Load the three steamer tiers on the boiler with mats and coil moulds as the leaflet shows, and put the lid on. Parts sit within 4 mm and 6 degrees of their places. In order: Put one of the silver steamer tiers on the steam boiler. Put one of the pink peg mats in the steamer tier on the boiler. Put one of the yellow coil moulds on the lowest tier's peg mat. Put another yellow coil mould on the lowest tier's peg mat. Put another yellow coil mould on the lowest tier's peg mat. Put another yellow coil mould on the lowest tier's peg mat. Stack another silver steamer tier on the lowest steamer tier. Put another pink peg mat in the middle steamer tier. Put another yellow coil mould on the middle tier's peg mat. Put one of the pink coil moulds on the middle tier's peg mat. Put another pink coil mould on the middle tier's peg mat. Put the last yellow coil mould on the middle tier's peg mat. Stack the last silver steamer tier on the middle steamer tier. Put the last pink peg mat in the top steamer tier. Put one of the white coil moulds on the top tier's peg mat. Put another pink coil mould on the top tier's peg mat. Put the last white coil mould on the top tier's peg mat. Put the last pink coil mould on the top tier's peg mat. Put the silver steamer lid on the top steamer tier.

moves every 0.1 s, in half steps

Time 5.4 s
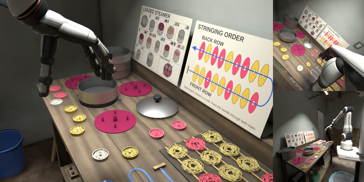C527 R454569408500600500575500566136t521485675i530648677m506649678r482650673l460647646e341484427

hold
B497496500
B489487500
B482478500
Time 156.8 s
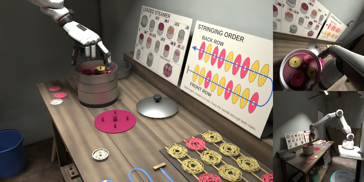C527 R444603525500600500596500472136t521485675i534645678m509649678r486557594l470555584e360494450

R498492508500498498500t500512502i500495500m500492501
R497484524501494496500t500516501i500491499m500487500
R495482554500490492500t500513500m500488500
R491486582500486490500t500510500m500489500
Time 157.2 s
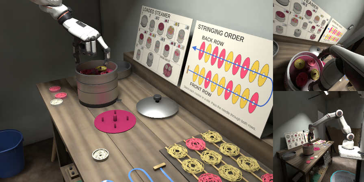C527 R443600533505600500597496477110t521503677i533634678m509635678r486557594l470555584e360494452

R490496600500484488500t500511500i500495499m500488500
R490500606501484486500t500513500i500489500m500488500
R490506608501482486500t500511500i500487500m500488500
R490510606501482486500t500510500i500487500m500488500
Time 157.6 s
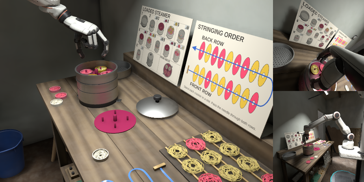C527 R441601557514599500598486490082t521517677i533622678m509619678r486557594l470555584e361502465

R493514605503482486500t500509500i500487500m500488500
R492518607503482486500t500508500i500488500m500488500
R491526604503482486500t500508500i500488500m500488500
R491532602503480484500t500509500i500488500m500488500
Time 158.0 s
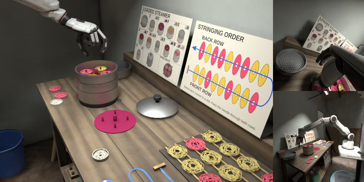C527 R440606580523597502597477503055t521527677i533605678m509603678r486557594l470555584e361514479

R492540596503480484500t500509500i500489500m500488500
R493548594503482486500t500510500i500489500m500490500
R493562582503482486500t500510500i500496500m500495500
R495574566505482485500t500504500i500495500m500497500
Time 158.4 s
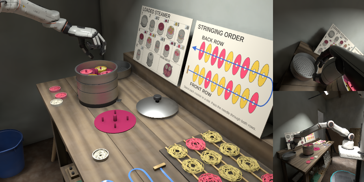C527 R439618600532594505593467516032t521540677i533594678m509592678r486557594l470555584e361530491

R497572544505484487500t500504500i500496500
R498558520504488491500t500502499i500498500m500497499
R499534506503492495500t500501500m500499500
R500512500t500501500i500499500
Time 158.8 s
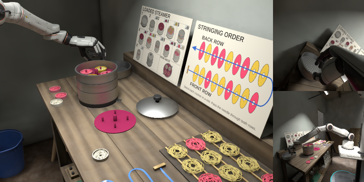C527 R438628605537592509590462522028t522541677i533592678m509590678r486557594l470555584e361539496

R500500498i500499500m500501500
R501498496
hold
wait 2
R503496496
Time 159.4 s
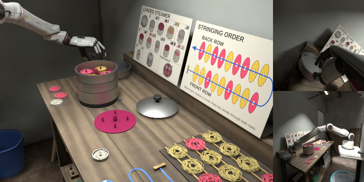C527 R438629605537592509590462522027t522542677i533591678m509591678r486557594l470555584e361539496

hold
R501496496
hold
hold
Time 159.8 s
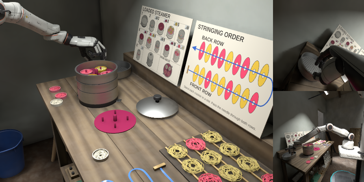C527 R439628605537592509590462522027t522542677i533591678m509591678r486557594l470555584e361539496

R498512500
R496526499
R496538499
R498542498
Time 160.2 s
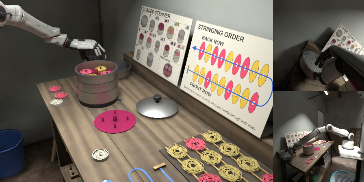C527 R438633605537592509590462522027t522542677i533591678m509591678r486557594l470555584e361542497

R498540498
R500530498
R500520498
R501514496
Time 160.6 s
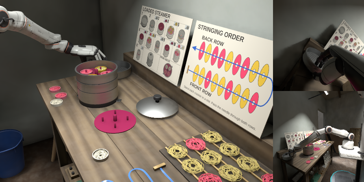C527 R438641605537592509590462522027t522542677i533591678m509591678r486557594l470555584e362546498

R498506498
R498500498
hold
Rt500503500i500498500m500498500
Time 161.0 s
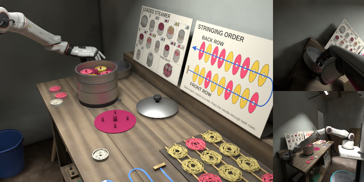C527 R438642605537592509590462522027t522542677i533591678m509591678r486557594l470555584e362547499

Rt500505500i500495500m500496500
Rt500505500m500496500
Rt499505500i500495500m500496500
Rt499504500i500495500m500496500
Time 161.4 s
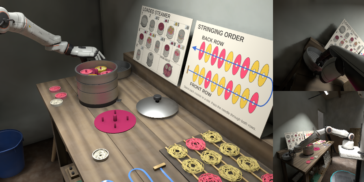C527 R438642605537592509590462522016t522548677i533585678m509586678r486557594l470555584e362547499

Rt500504500i500495500m500496500
Rt500505500i500495500m500496500
Rt500505500i500495500m500496500
Rt500505500i500495500m500496500
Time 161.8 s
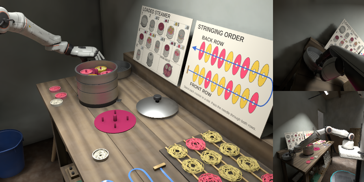C527 R438642605537592509590462522005t521553677i534579678m509580678r486557594l470555584e362547499

Rt500499500i500494500m500495500
Ri500500499m500495500
Rt500507498i499496498m500499499
Rt501518494i498494497m500497497r500500497l500501497
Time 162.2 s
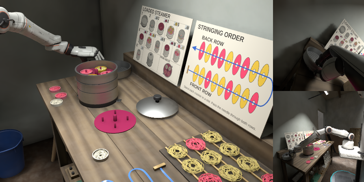C527 R438642605537592509590462522003t521553677i534577678m509578678r486557594l470555584e362547499

Rt502526491i498489496m499493495r500500496l501500496
Rt503525491i497487496m499490495r500500496l501501496
Rr500500496l501501496
Ri497487495r500500496
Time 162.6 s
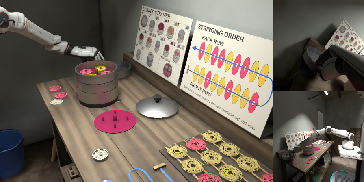C527 R438643605537592509590462522000t521556676i534577679m509578677r486557588l470557579e362547499

Rr500501496l500501497
Rr500501496l500501497
R500494498
R500482498r499501496l500501497
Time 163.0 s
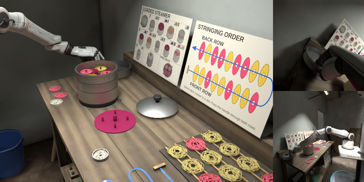C527 R438642605537592509590462522000t521556676i534577678m509578677r486558584l470558575e362547499

R500466498
R499444496500502500500
R498426491500504500500r500502498l500501499
R495406483500504498500
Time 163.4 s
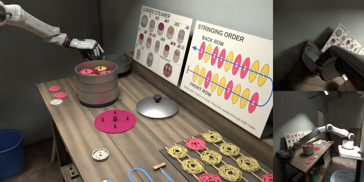C527 R438629604537593509590462520001t521556676i534576678m509579678r486560580l469559573e361541497

R493400472500504498500
R490398461500506500500
R488404449498506500500
R485414436498506500500
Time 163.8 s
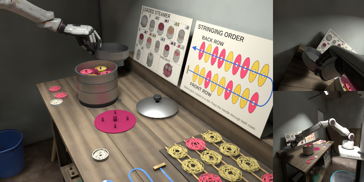C527 R436611597537592508591462518001t521556676i534576678m509579678r486560580l469560573e358524488

R483424425500506500500m499488494r499501499
R481436414500506500500
R478448408498506500500
R477460403496506499500
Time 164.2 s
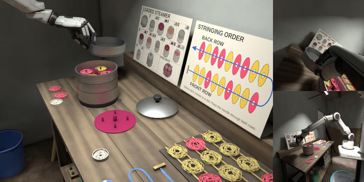C527 R432596577538592507591462514001t521556676i534576678m509579678r485561580l469560572e355507474

R478468399498508500500
R477480395498508500500
R477488393498506500500
R477498395498506500500
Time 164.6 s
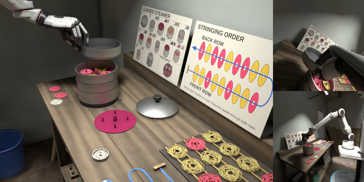C527 R427592555538592506592461510001t521556676i534576678m509579678r485561580l469560572e350495458

R476504397498508500500
R478512408
R483518425496506499500
R490522451
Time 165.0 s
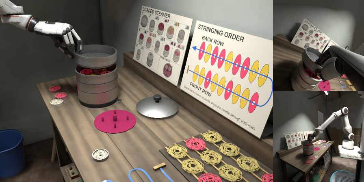C527 R423596537539592503592461507001t521556676i534576678m509579678r485561580l469560572e347490446

R495520476
R498512491
Rt504523491m499487493
hold
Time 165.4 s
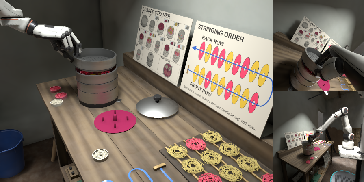C527 R422598535538592502592462507001t521556676i534576678m509579678r485561580l469560572e347490446

R501498496
hold
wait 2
R500498498
hold
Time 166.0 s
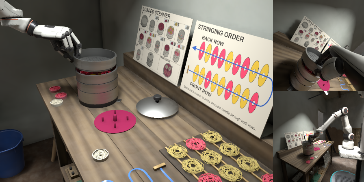C527 R422598535538592502592462507001t521556676i534576678m509579678r485561580l469560572e347490446

hold
hold
R499500496503500496500t505523492
R498504491503500495500
R498506489503500495500
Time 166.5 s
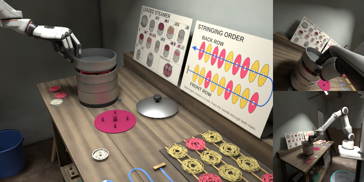C527 R422599535539592503592461506001t521556676i534576678m509579678r485561580l469560572e347490446

R500506490501500494500
R500506492501500494500
R500508492503500495500
R501508494
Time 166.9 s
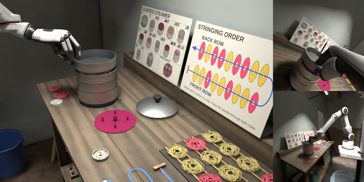C527 R422601534542591504590458506001t521556676i534576678m509579678r485561580l469560572e347490447

R501506496
R500506498
R500506498
R500506498
